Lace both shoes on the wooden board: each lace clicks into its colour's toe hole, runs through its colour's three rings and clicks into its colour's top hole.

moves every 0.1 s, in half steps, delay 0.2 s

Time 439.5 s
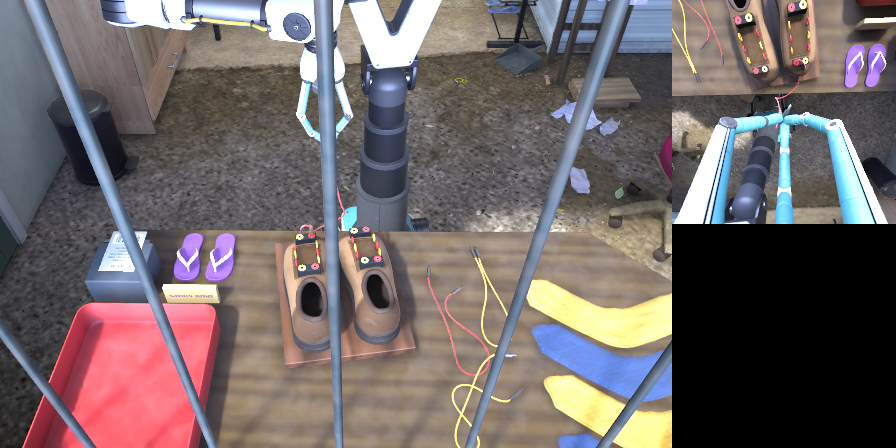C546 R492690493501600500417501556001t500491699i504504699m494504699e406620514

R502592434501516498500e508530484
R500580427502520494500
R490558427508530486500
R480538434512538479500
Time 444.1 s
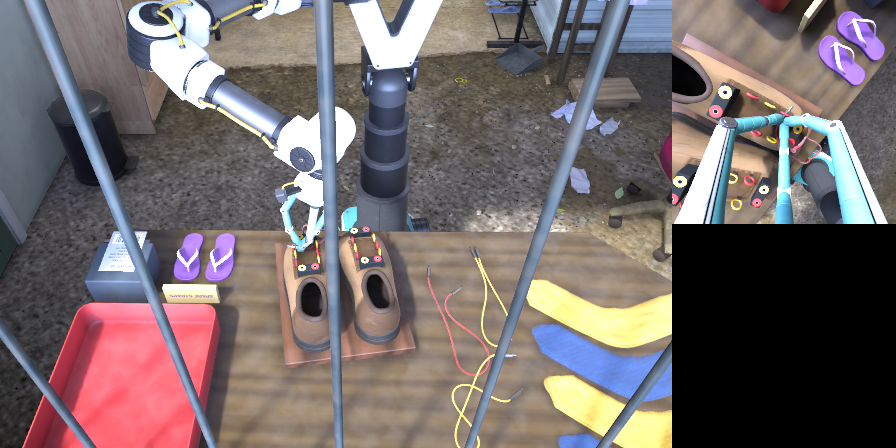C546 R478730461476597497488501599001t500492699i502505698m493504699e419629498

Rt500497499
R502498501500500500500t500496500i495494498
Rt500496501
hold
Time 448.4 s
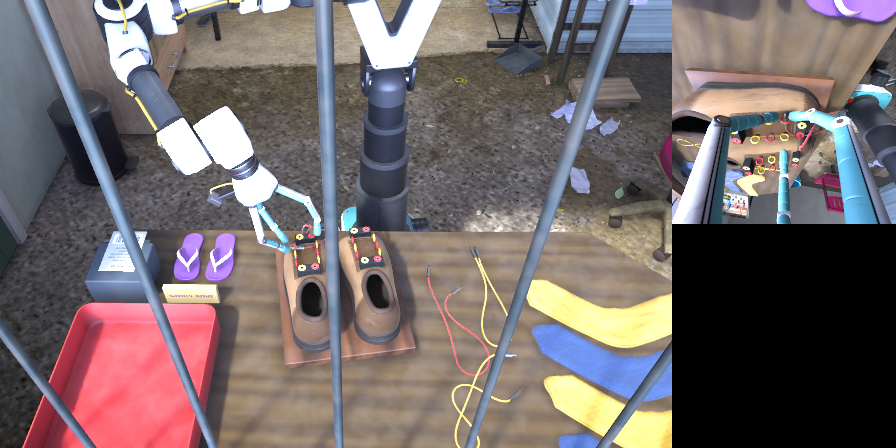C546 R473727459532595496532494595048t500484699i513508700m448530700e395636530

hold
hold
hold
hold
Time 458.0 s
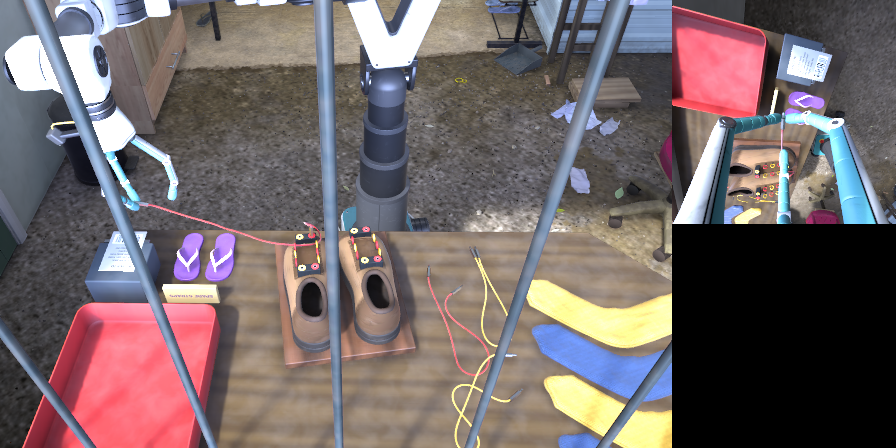C546 R401684450504600501532498595039t500490699i507504699m448530700e392628538

R435450496499498504500
R453462499e508480486
R475476499
hold
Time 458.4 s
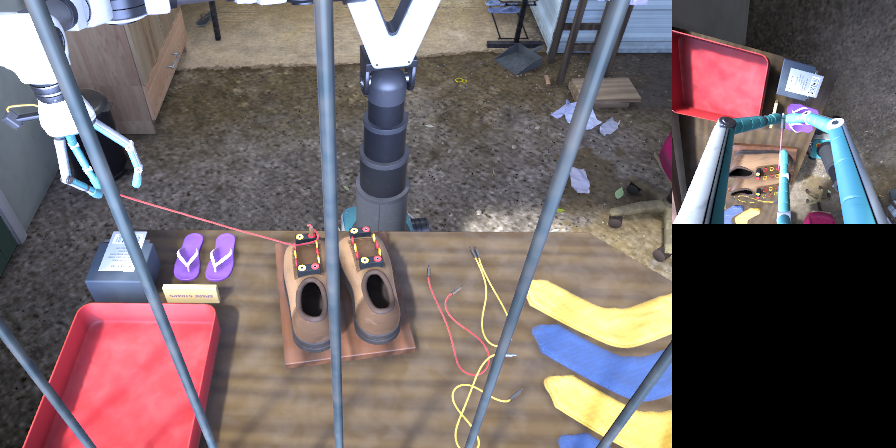C546 R389676449504600500531499595039t500490699i507504699m448530700e393626536

hold
hold
hold
hold
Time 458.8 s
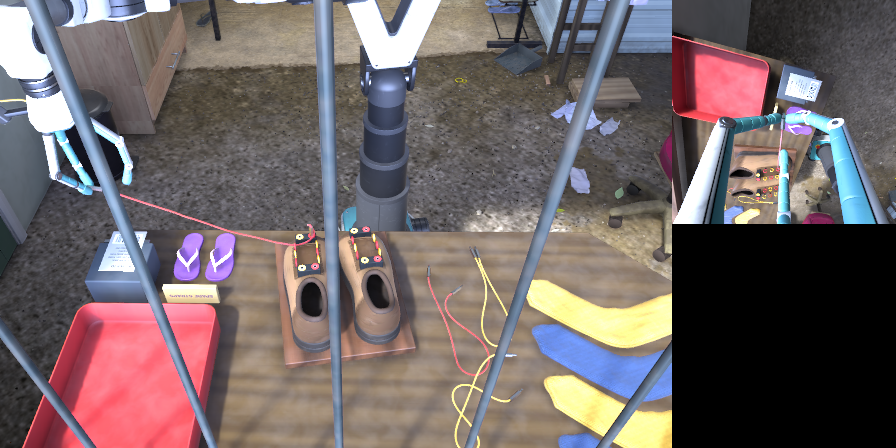C546 R388674449503600500531499595039t500490699i507504699m448530700e394624535

hold
hold
hold
hold
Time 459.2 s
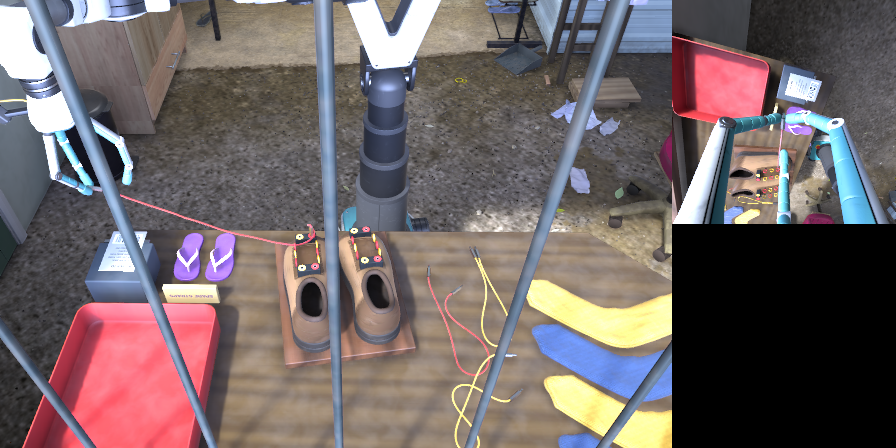C546 R388674449503600500531499595039t500490699i507504699m448530700e394624535

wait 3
R515494499
R533488493500502500500
R564480484499506497500
R591472475500510496500
R614466467498512495500
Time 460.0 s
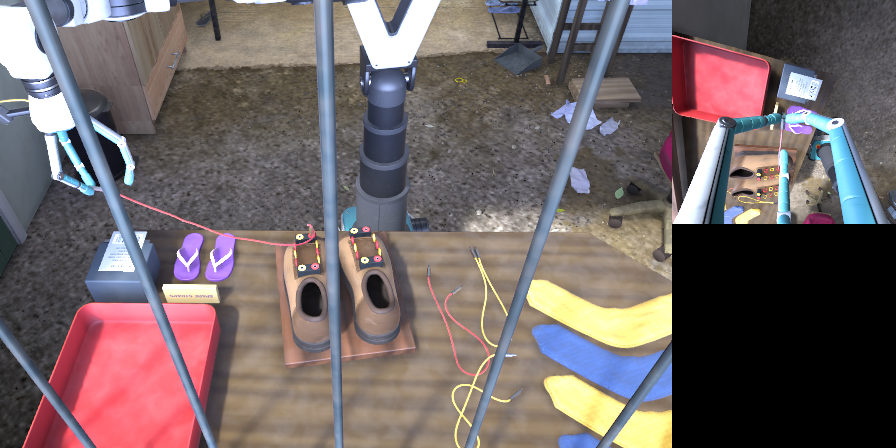C546 R390674448503600500531499595039t500490699i507504699m448530700e394624534

R628460464498512493500
R632460463498512493500
R634460464498512493500
R632462463498514493500
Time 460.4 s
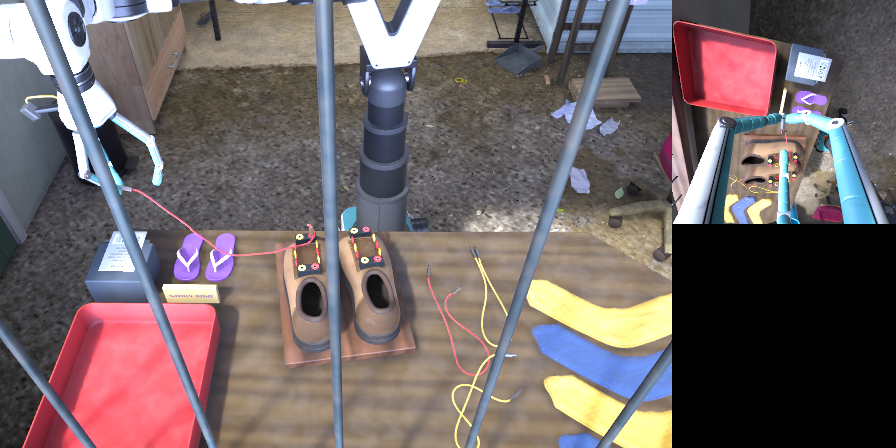C546 R409669442506600499538499593039t500490699i507504699m448530700e398621527

R630466464498514493500
R620478473499514491500e529480460
R607494484499512491500e520490469
R587518497499512491500
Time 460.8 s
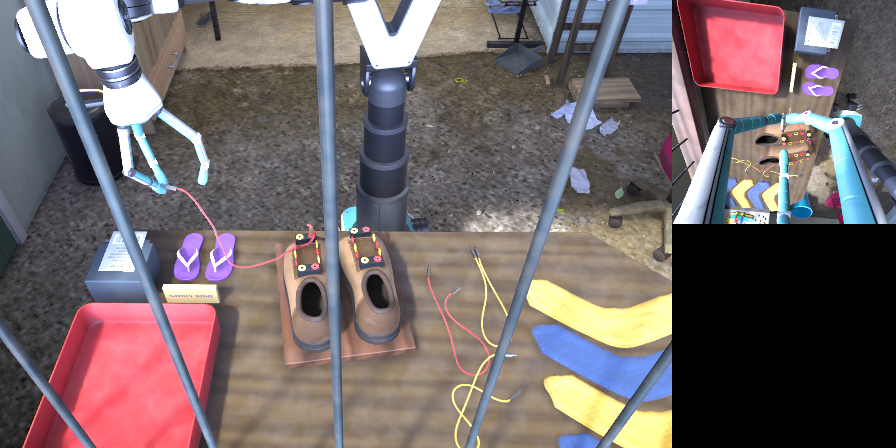C546 R431663436509600498545498589039t500490699i507504699m448530700e403618519

R567540509498514493500
R546568524499514491500
R529588535499514491500
R514606546501512492500
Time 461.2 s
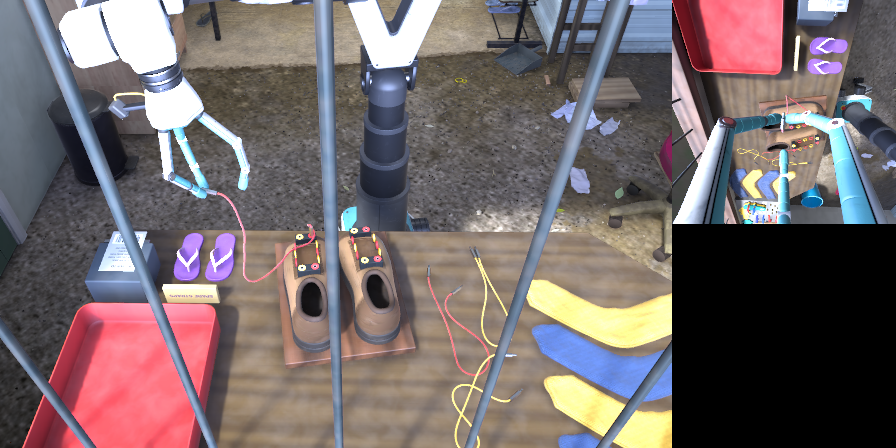C546 R445667435513599497551496586039t500490699i507504699m448530700e403619518

R505616553501512492500
R502622556500512494500
R501624558500514494500
R501624558500514494500
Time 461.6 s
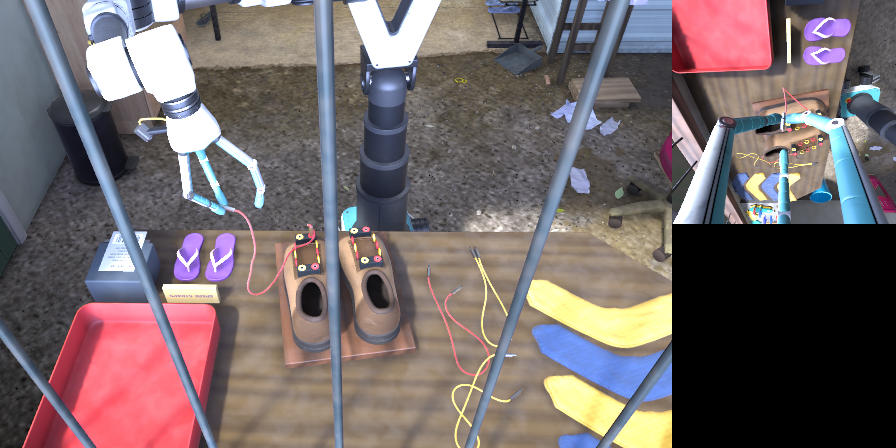C546 R448685442517598496557493582039t500490699i507504699m448530700e397627526

R502626556501514492500
R502626556499512491500
R502624556499512491500
R502620556500512494500
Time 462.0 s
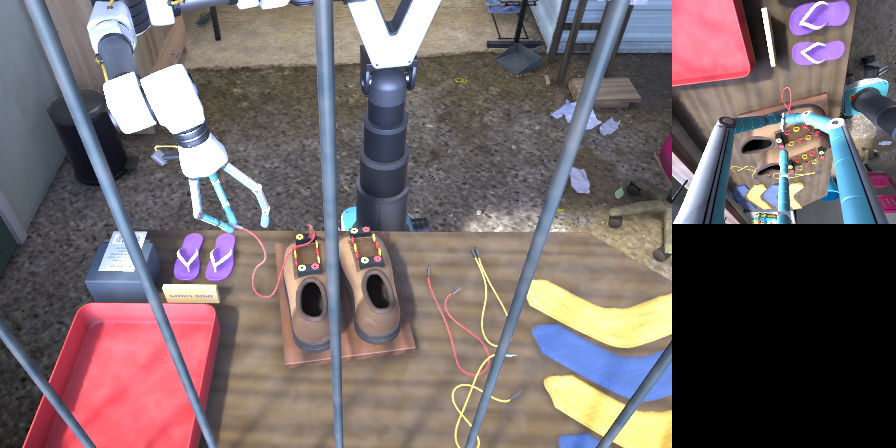C546 R448706451521598495563491577039t500490699i507504699m448530700e393633536

R500614549500512494500
R499596536
R500578522501504498500
R500564511
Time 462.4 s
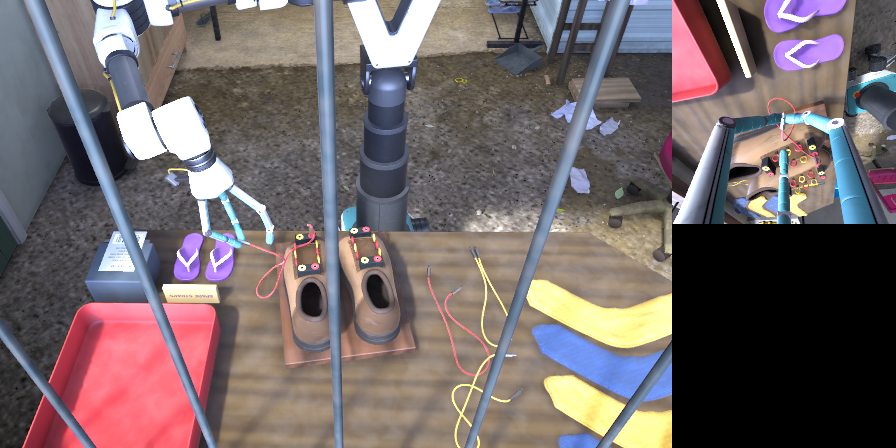C546 R448727459524597493568488572039t500490699i507504699m448530700e391636542

R500558504501500503500
R501556503
R499554502e506506479
R499554504499500504500e506502479
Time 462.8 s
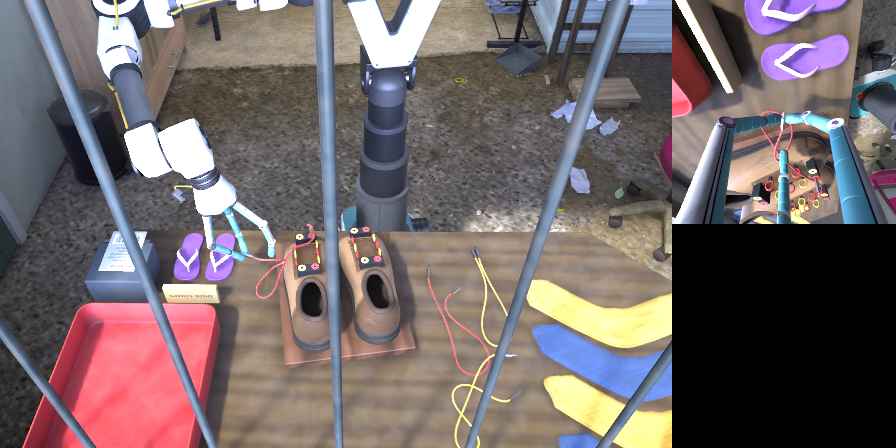C546 R447738461524597494569487572039t500490699i507504699m448530700e392638540

R499552504e508504479
R501544503e507508481
R499536504501502503500
R501522503
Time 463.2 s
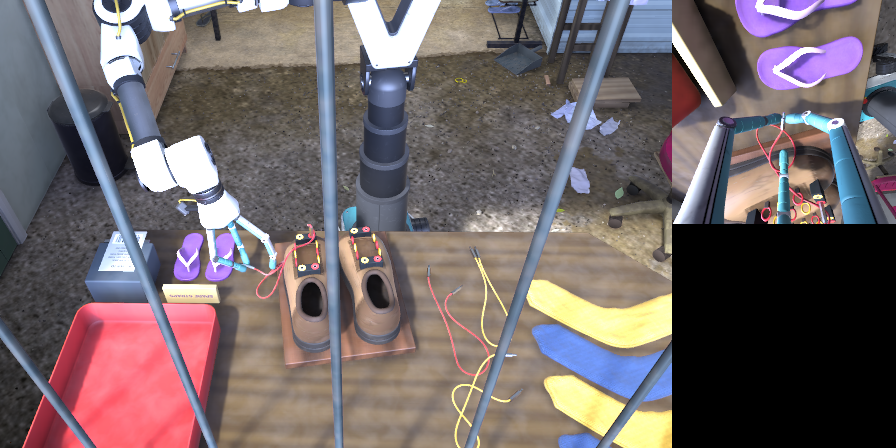C546 R447748461523597494569489572039t500490699i507504699m448530700e393639536

R501510503
hold
hold
hold
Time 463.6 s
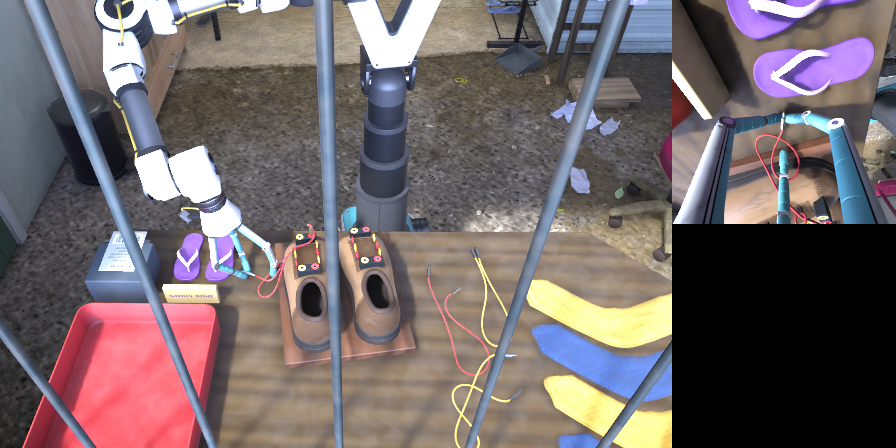C546 R447752461522597494569489571039t500490699i507504699m448530700e393639535

Rt500494500i507504500m510494500
Rt500490500i510506499m518489500
Rt500489500m516491501
Rt500490500i504503500m514492501
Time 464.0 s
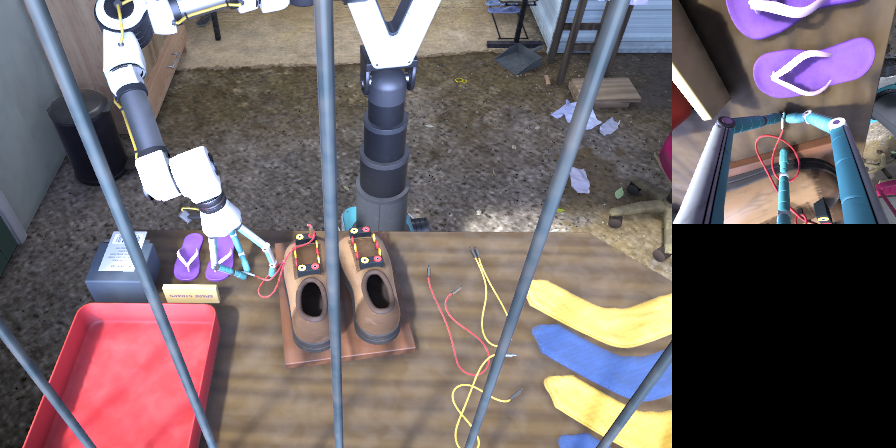C546 R447752461522597494570489571039t500485699i512507698m457525700e393639535

Rt500495501i499499501m513492501
Rt500502502i497498501m514492500
Rt500508502m514492499
Rt500508502i498499500m511494499
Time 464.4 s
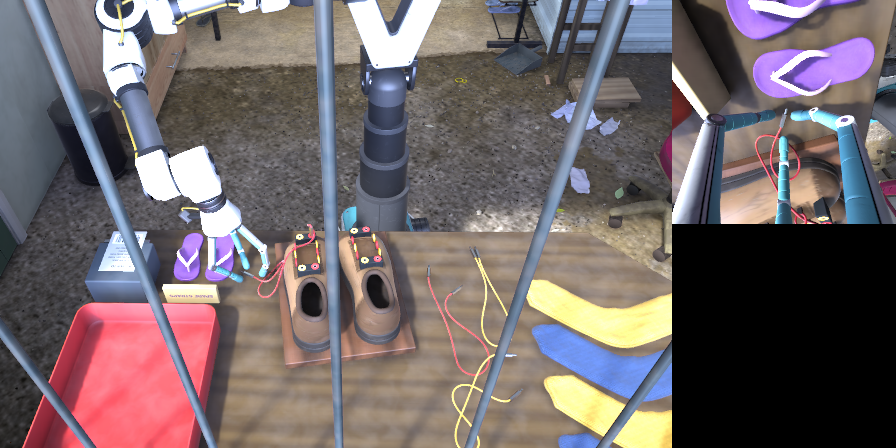C546 R447752461522597494570489571031t500479699i515509699m476514701e393639535

Rt500511500
Rt500510498
Rt500506497
Rt500498497
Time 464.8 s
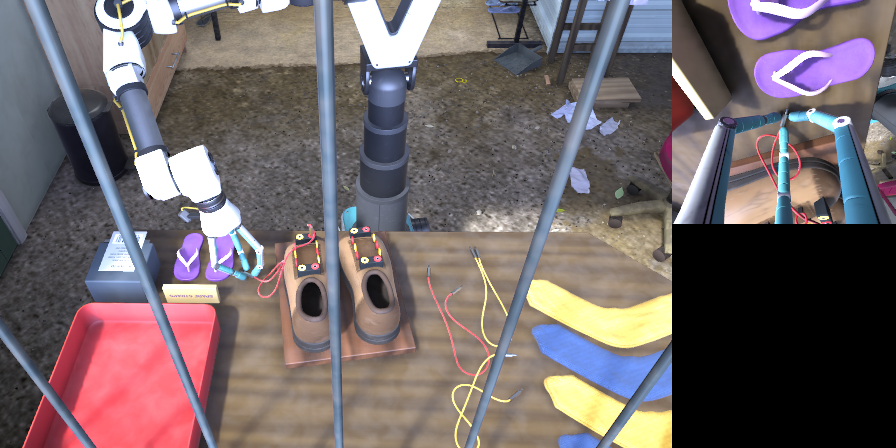C546 R447752461522597494570489571013t500492700i513508699m486508700e393639535

Rt500493498m501499500
Rt500491501m501498500
R501492503t500495503m501499500
R501482503t500499502
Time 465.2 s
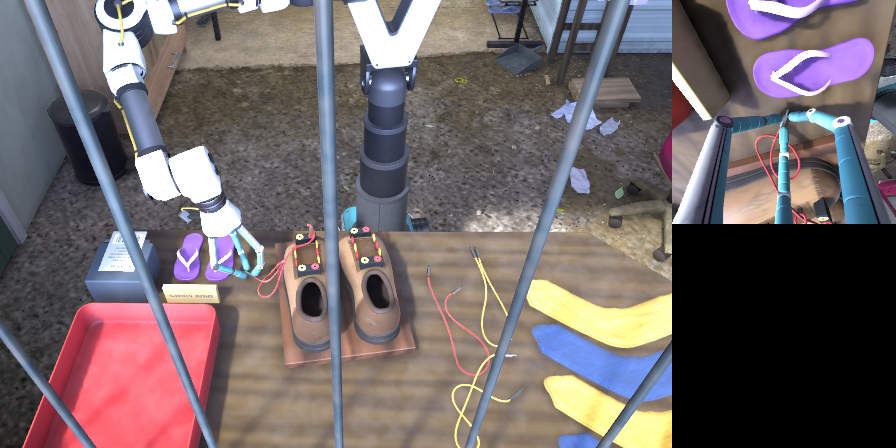C546 R447752461522597494570489571016t500487697i513508699m487508700e393639535

R504474500503508503500
R509472499507522509500
R517476496511540515500
R519484495514556520500
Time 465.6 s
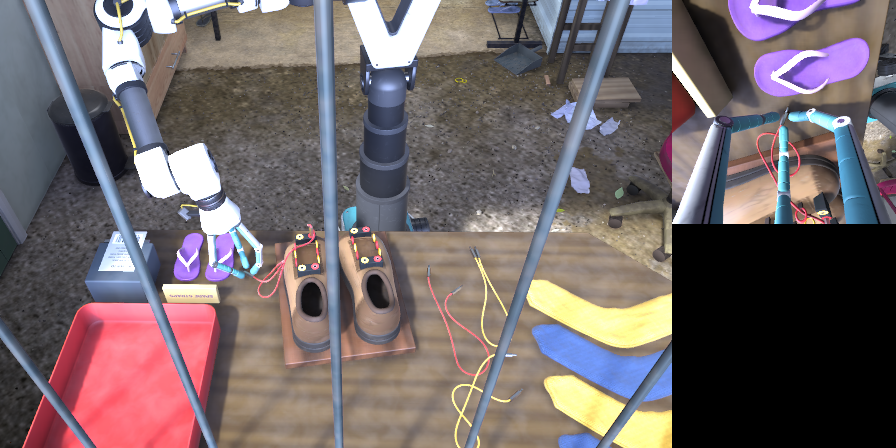C546 R447749461520598495573489568016t500486700i513508699m487507700e393639535

R520492493514564525500
R520496493513564527500
R517498496509552521500
R511498498506532513500
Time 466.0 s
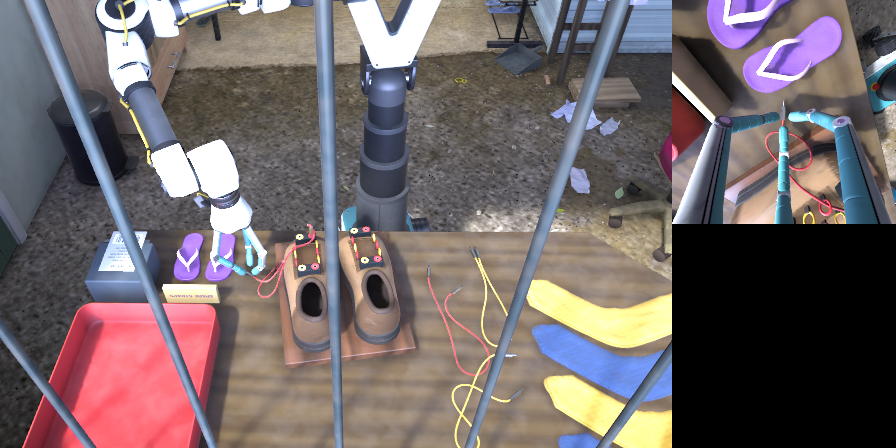C546 R449748460506600498592495539016t500486700i513508699m487507700e397638527

hold
hold
hold
hold
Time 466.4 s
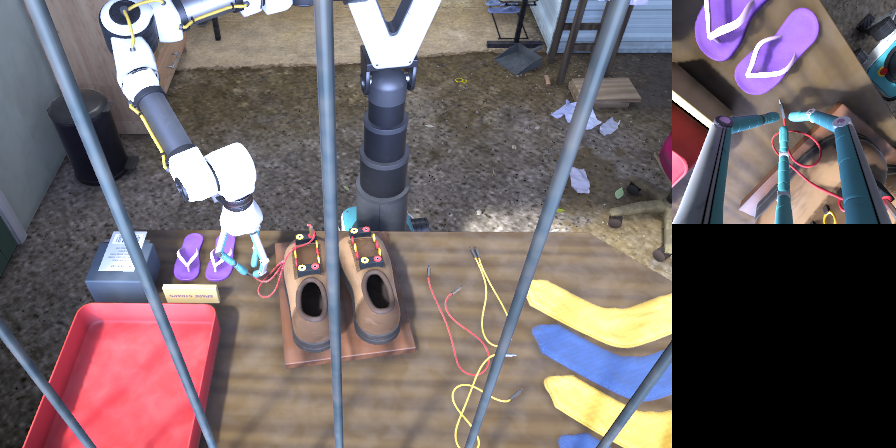C546 R449748459500600500597500526016t500486700i513508699m487507700e399638523

R497502503500520500500
R495508502500540500500
R493514502500552500500
R494518500500548500500
R496518500500534500500
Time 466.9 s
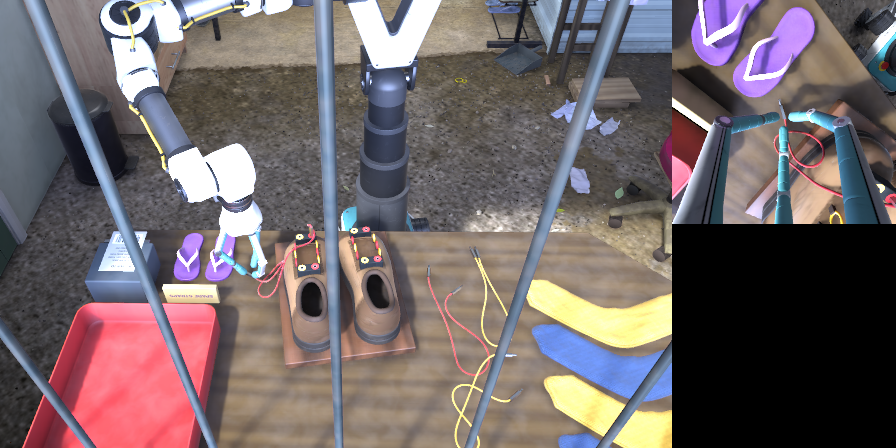C546 R449749459500600500599500513016t500486700i513508699m487507700e399639523

R500516500e505502491
R501512503
hold
hold
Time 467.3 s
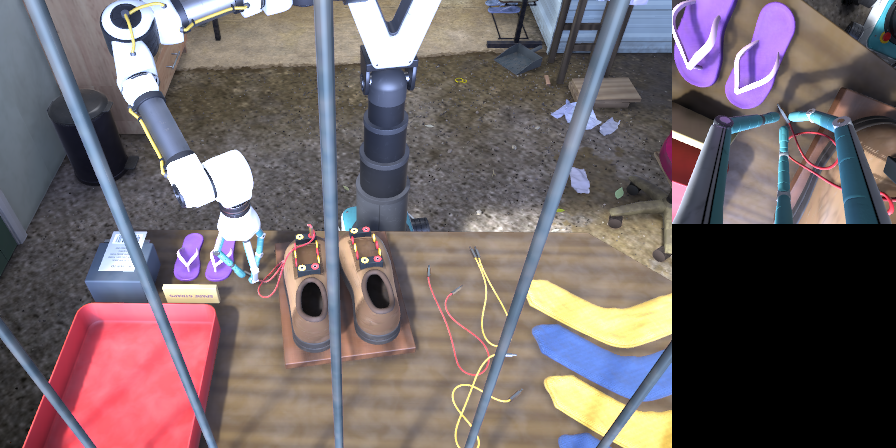C546 R448752459500600500600500494016t500486700i513508699m487507700e400639522

hold
Rt500505500i497498500m504498500
hold
Rt500505500i497498501
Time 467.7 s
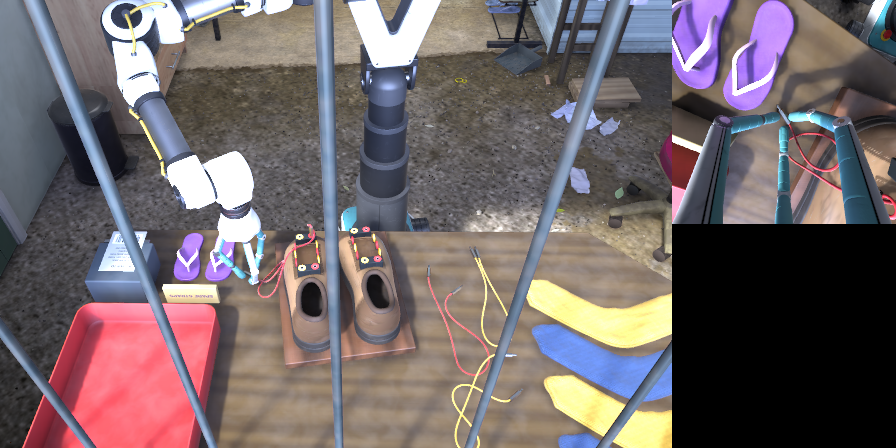C546 R448753459500600500600500494015t500487699i512507699m488507699e400639522

Rt500505500i497498500m504498500
Rt500505500i500500501m504498500
Rt500505500i501500500m501500500
Rt500501499i498499499m502499499
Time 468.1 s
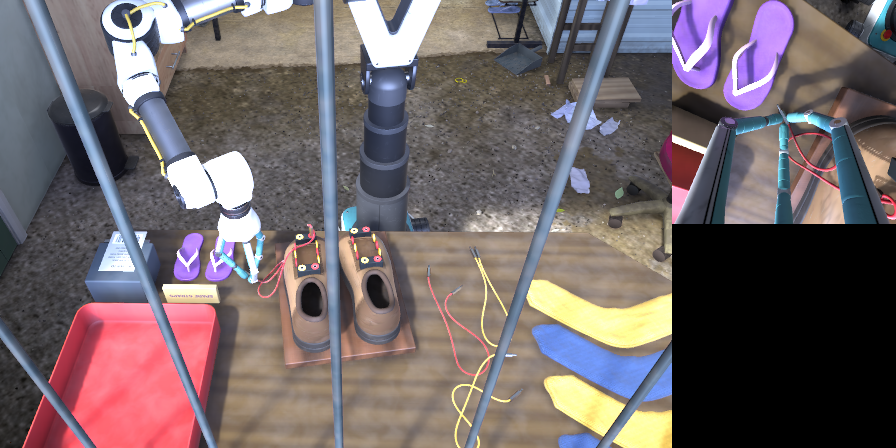C546 R448752459500600500600500494005t500493700i510506700m493504700e400639522

Rt500505498i492495497m507496497
Rt500506497i490494496m509495496
hold
hold
Rm506497498
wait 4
R503492503
R503480503
R504466501
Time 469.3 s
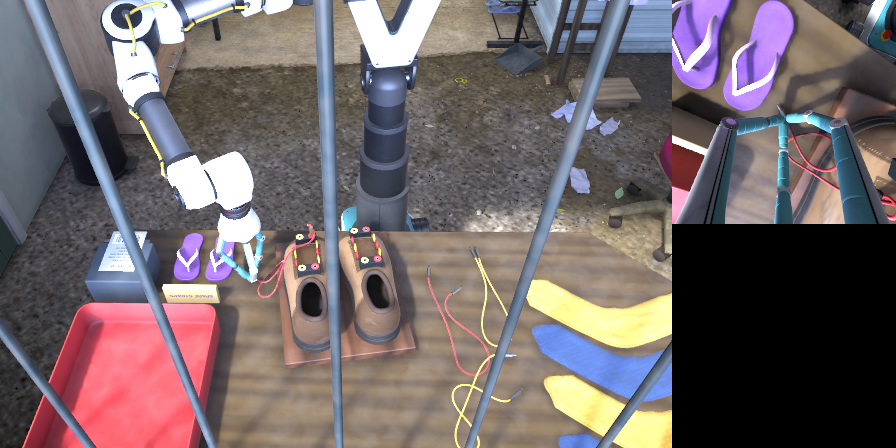C546 R448753459500600500600500494002t500494699i509506699m495502698e400639522

R502454501
R501458503
R501472503
hold
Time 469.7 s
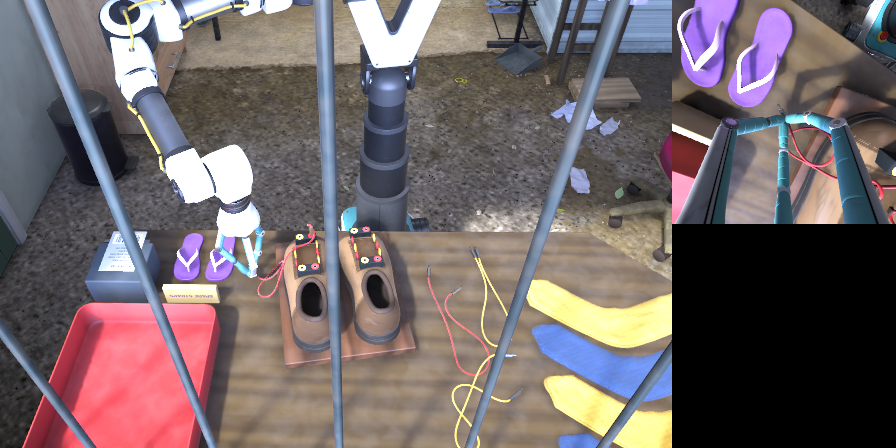C546 R448747459500600500600500494001t500495698i508505698m495502698e398637524

hold
hold
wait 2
R501474503499496502500
R501450503499488502500
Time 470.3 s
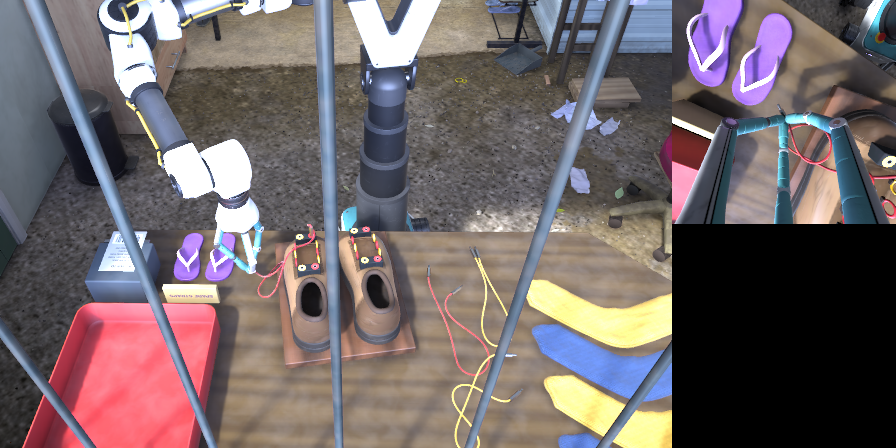C546 R448745459500600500600500494001t500495698i508505698m495502698e398637524

R504414501500466500500
R503390503500440500500
R503374503500420500500
R501368503500410500500
